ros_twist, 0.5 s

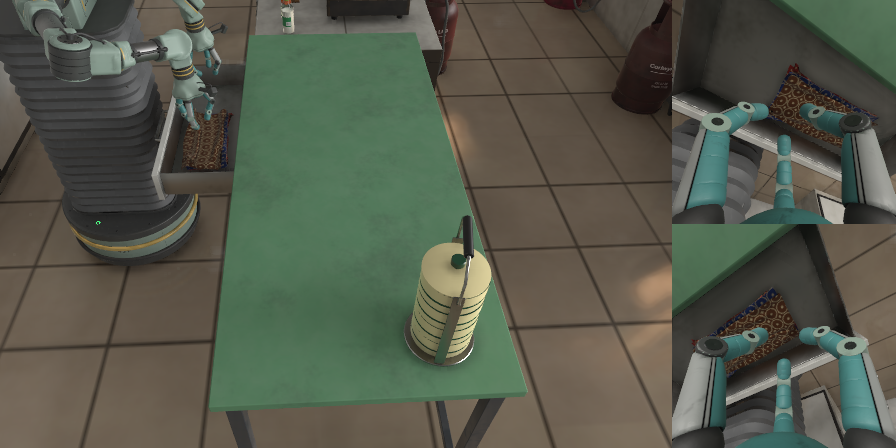R 445 -369 869, 7 -5 -100, -87 -49 -4, 42, tips 0 -29 146, 25 15 146, -25 14 146. L 447 -91 870, 7 5 -100, 86 -51 3, 42, tips 0 29 147, 25 -15 147, -25 -14 146. Base. Camera 768 -1699 1847, 5 67 -74, 100 -6 1

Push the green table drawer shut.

right_twist: {linear: {x: -0.004, y: 0.000, z: 0.002}, angular: {x: 0.00, y: 0.00, z: 0.00}}
right_gripper: {position: 0.042}
right_thumb: {thumb_x: 0.000, thumb_y: 0.000, thumb_z: 0.000}
right_index: {index_x: 0.000, index_y: 0.000, index_z: 0.000}
right_middle: {middle_x: 0.000, middle_y: 0.000, middle_z: 0.000}
left_twist: {linear: {x: -0.004, y: 0.000, z: 0.002}, angular: {x: 0.00, y: 0.00, z: 0.00}}
left_gripper: {position: 0.042}
left_thumb: {thumb_x: 0.000, thumb_y: 0.000, thumb_z: 0.000}
left_index: {index_x: 0.000, index_y: 0.000, index_z: 0.000}
left_middle: {middle_x: 0.000, middle_y: 0.000, middle_z: 0.000}
cmd_vel: {linear: {x: -0.173, y: 0.000}, angular: {z: 0.000}}
